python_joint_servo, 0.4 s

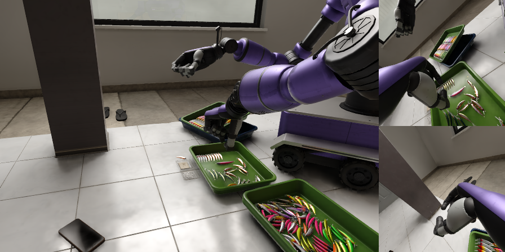R joints 53 12 -41 96 22 -43 82, 905 110 373, 12 88 -46, 97 -20 -12, 15, tips 29 53 196, 30 112 198, 11 76 130, -17 71 115, -37 68 104. L joints 24 62 -45 120 26 -29 12, 549 333 110, 9 -2 -100, -69 72 -8, 11, tips 29 -55 195, 30 -109 198, 11 -75 130, -17 -70 115, -38 -68 104. Torso joints 15. Camera 237 1314 625, 41 -83 -39, -89 -45 2
right.servo_j([0.925, 0.204, -0.712, 1.674, 0.381, -0.752, 1.432])
right.gripper.move(0.015)
right.move_thumb(0.029, 0.053, 0.196)
right.move_index(0.030, 0.112, 0.198)
right.move_middle(0.011, 0.076, 0.130)
right.move_ring(-0.017, 0.071, 0.115)
right.move_little(-0.037, 0.068, 0.104)
left.servo_j([0.417, 1.077, -0.780, 2.099, 0.454, -0.511, 0.216])
left.gripper.move(0.011)
left.move_thumb(0.029, -0.055, 0.195)
left.move_index(0.030, -0.109, 0.198)
left.move_middle(0.011, -0.075, 0.130)
left.move_ring(-0.017, -0.070, 0.115)
left.move_little(-0.038, -0.068, 0.104)
torso.move(0.015)

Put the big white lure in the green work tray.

right.servo_j([0.924, 0.204, -0.712, 1.674, 0.379, -0.754, 1.434])
right.move_index(0.029, 0.111, 0.198)
right.move_middle(0.010, 0.077, 0.130)
right.move_ring(-0.017, 0.071, 0.116)
left.servo_j([0.176, 1.082, -0.620, 2.308, 0.088, -0.615, 0.409])
left.move_index(0.030, -0.109, 0.197)
left.move_middle(0.011, -0.076, 0.130)
left.move_little(-0.037, -0.068, 0.103)
